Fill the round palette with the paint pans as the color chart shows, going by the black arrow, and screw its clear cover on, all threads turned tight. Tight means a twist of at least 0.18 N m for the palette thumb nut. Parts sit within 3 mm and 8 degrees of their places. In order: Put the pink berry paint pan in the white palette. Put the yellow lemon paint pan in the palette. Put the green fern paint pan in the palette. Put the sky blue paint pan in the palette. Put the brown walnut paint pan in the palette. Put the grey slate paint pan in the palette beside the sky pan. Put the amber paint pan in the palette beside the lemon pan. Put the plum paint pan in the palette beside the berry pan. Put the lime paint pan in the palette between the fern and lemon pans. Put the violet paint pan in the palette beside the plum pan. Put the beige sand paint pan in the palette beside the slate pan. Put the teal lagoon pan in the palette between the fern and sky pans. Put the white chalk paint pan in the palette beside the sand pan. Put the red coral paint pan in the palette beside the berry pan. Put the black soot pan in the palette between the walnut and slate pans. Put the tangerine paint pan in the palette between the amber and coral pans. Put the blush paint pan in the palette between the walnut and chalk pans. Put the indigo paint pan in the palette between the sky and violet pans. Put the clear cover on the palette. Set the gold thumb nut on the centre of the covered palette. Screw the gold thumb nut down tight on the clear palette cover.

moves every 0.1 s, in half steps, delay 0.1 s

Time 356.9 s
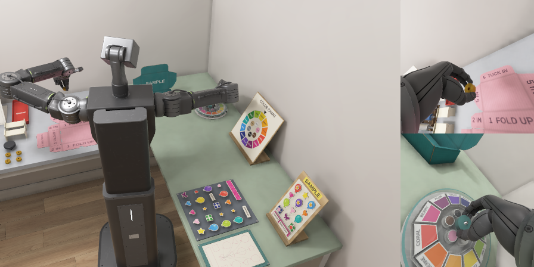C540 R527810693500600500449500586031t513515605i520558605m506559605r491536547l482535543e542733608 L326768658500600500570500429018t513476604i520446605m505444605r491464547l482465543e300716578

Rt500493500i500509500m500511500r500499503l500499503
Rt500493500m500512500
Ri499507500m499511500r500499506l500498505
Rt500499500i499502500m499507500r500499504
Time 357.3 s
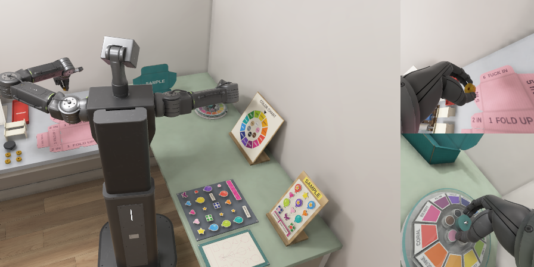C540 R527810693500600500449500586046t512509605i520567605m506568605r491535549l481534545e542733608 L326768658500600500570500429018t513476604i520446605m506445605r491464547l482465543e300716578

Rt500501500r500500503l500500502
Rt500503500m500501500r500499503l501500502
Rt500506500i500498500m500498500
Rt501511499i500495500m500495500r500499500l501500500
R500496498t501516498i500493499m500492499r500500497l501500498
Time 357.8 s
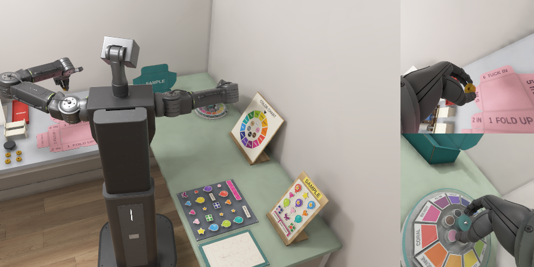C540 R527810693500600500449500586047t512510605i520567605m505572605r491534555l482533549e542733608 L326768658500600500570500429018t513476604i520446605m506445605r491464547l482465543e300716578

R500490498m500492499
R498482498t500508499i500495500l501500498
R498474500t499492501i500506501m500503501r500501503l500500502
R494462499t499490500i500508500
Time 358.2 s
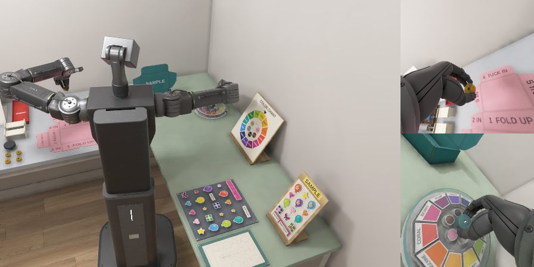C540 R528809692500600499449500586031t513519604i520562605m505564604r492534552l483533547e543733607 L326768658500600500570500429018t513476604i520446605m506445605r491464547l482465543e300716578

R489450494500496500500t499489500i500507500
R475436481500486500500t500496500i500502500r500500501l500500501
R453426462500474500500t500501500
R428426444500460500500
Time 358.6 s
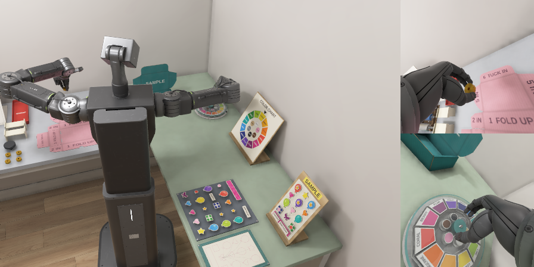C540 R526802692500600500447500585047t512508604i520569605m505568605r492534555l482533550e544731605 L326768658500600500570500429018t513476604i520446605m506445605r491464547l482465543e300716578

R409436428500448500500
R397452417500438500500
R394468411500432500500
R392478408498430502500
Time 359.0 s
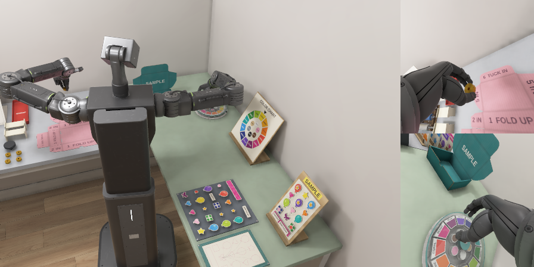C540 R513792682500600500427500569045t512511605i520568605m505568605r492534555l482533550e547728598 L326768658500600500570500429018t513476604i520446605m506445605r491464547l482465543e300716578

R395486407498430502500
R404490413498434502500
R418494422500442502500
R440496443500458502500
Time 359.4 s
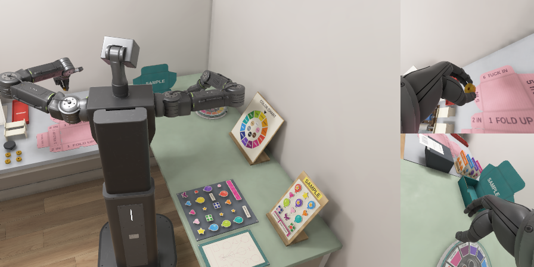C540 R496789668501600500407501537044t512511605i520568605m505568605r492534555l482533550e548728596 L326768658500600500570500429018t513476604i520446605m506445605r491464547l482465543e300716578

R465498464500474502500
hold
hold
hold
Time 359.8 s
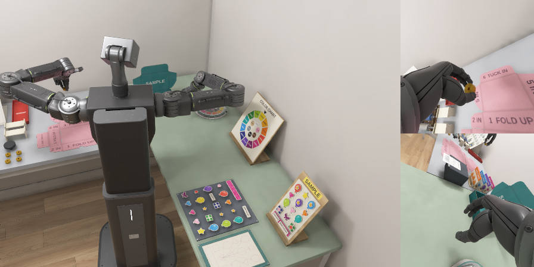C540 R489788661500600500402500519044t512511605i520568605m505568605r492534555l482533550e548728596 L326768658500600500570500429018t513476604i520446605m506445605r491464547l482465543e300716578

hold
B500500499
B499498493
B497494482
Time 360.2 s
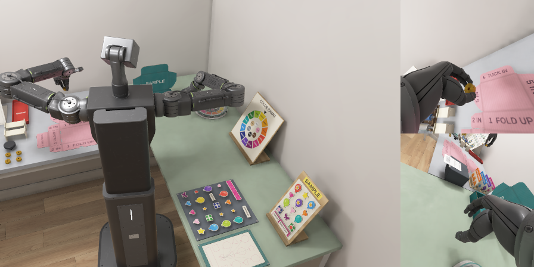C540 R489788660500600500402500518044t512511605i520568605m505568605r492534555l482533550e548728596 L326768659500600500570500429018t513476604i520446605m506445605r491464547l482465543e300716578

B494489468
B492485456
B490482445
B488480436
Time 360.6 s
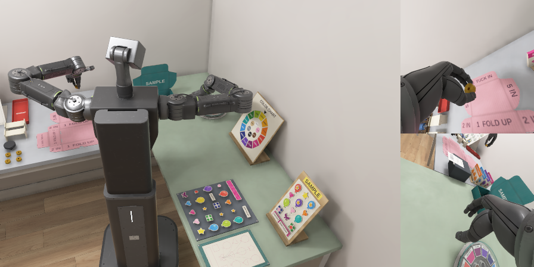C540 R506788651500600500404500529044t512511605i520568605m505568605r492534555l482533550e556728584 L344768667500600500562500422018t513476604i520446605m506445605r491464547l482465543e308716587

B487478430
R500498498 B486476426
B486476424
B486476424
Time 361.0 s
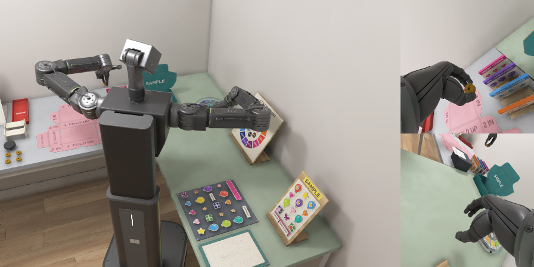C540 R537788628500600500412500548044t512511605i520568605m505568605r492534555l482533550e572728553 L382768677500600500544500410018t513476604i520446605m506445605r491464547l482465543e329716606

B487477428
B488479434
B489482442
B491485452
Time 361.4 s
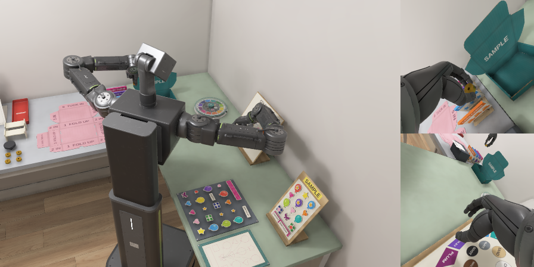C540 R563788598500600500424500565044t512511605i520568605m505568605r492534555l482533550e581728517 L421768679500600500524500403018t513476604i520446605m506445605r491464547l482465543e355716621

B494488464
B496492476
B498497489
B501501492
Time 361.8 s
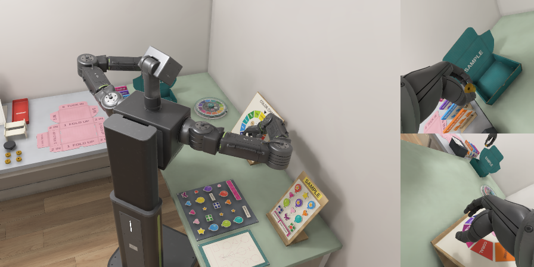C540 R573788583500600500431500573044t512511605i520568605m505568605r492534555l482533550e582728497 L439768677500600500515500401018t513476604i520446605m506445605r491464547l482465543e370716627

B504503484
B506506470
B509508457
B511509446
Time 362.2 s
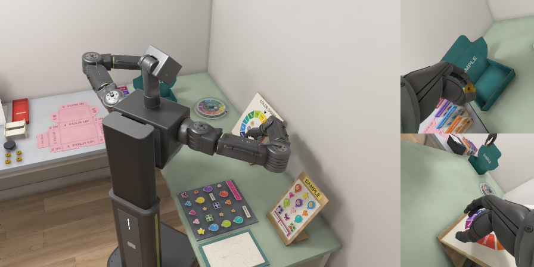C540 R575788578500600500436500577044t512511605i520568605m505568605r492534555l482533550e580728492 L448768680500600500509500400018t513476604i520446605m506445605r491464547l482465543e375716633

B513510437
B514512430
B516513426
B516513424
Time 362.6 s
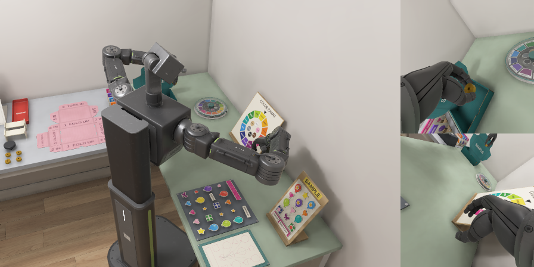C540 R581788561500600500452500588044t512511605i520568605m505568605r492534555l482533550e571728477 L477768686500600500489500401018t513476604i520446605m506445605r491464547l482465543e395716652

B516513424
B515513427
B514512432
B512510440
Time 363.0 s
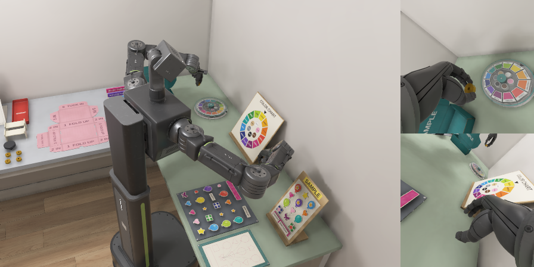C540 R584788540500600500473500596044t512511605i520568605m505568605r492534555l482533550e555728460 L510768685500600500467500405018t513476604i520446605m506445605r491464547l482465543e423716671

B510508450
B508507461
B506505474
B503502487
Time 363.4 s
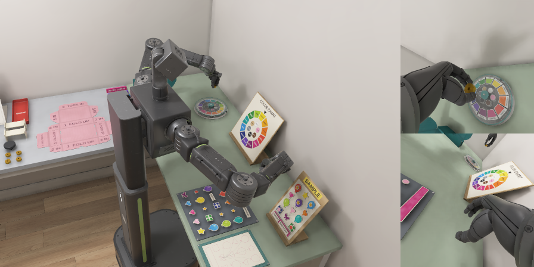C540 R584788527500600500486500599044t512511605i520568605m505568605r492534555l482533550e542728451 L531768681500600500455500411018t513476604i520446605m506445605r491464547l482465543e444716679

hold
hold
hold
hold
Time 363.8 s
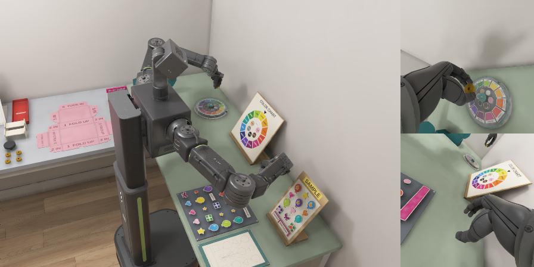C540 R584788525500600500487500599044t512511605i520568605m505568605r492534555l482533550e541728450 L532768680500600500453500412018t513476604i520446605m506445605r491464547l482465543e448716680

hold
L503520513500496500500e511492498
L509542526500490500500e521494498
L512570541500476500500t499488497i500504499
